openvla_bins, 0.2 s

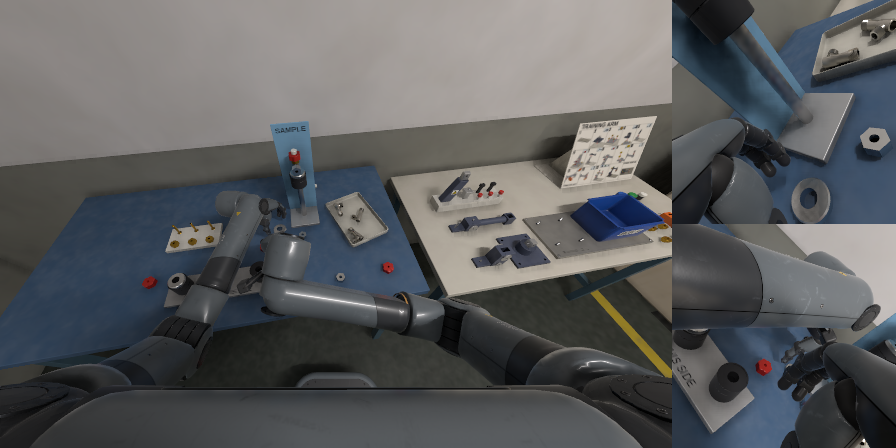R -151 106 593, 0 61 79, -49 -69 53, 69, tips 17 4 124, 27 90 124, 6 89 124, -13 40 66. L -226 -5 828, 1 62 78, -40 72 -57, 69, tips 17 -4 123, 27 -89 125, 6 -90 125, -13 -40 67. Base. Head 0 52. Camera 696, 0 -62 -79

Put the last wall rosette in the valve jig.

128 128 128 128 128 128 183 128 128 128 128 128 128 128 128 128 128 128 128 134 138 137 128 128 128 185 128 128 128 128 128 128 128 128 128 128 128 128 128 128 128 128 128
